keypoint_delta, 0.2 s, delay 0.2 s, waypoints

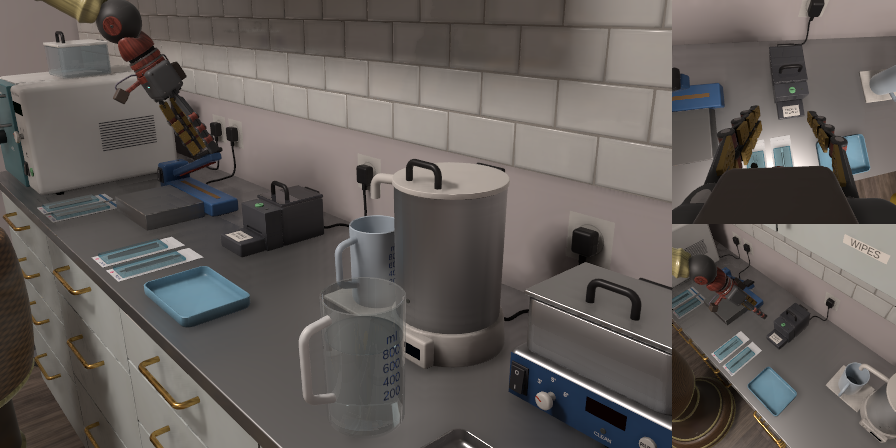R -283 293 1321, 45 88 12, 51 -15 -85, 76. Camera 519, -1 34 94, 100 4 0

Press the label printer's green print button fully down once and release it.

R489489498479507530516497470
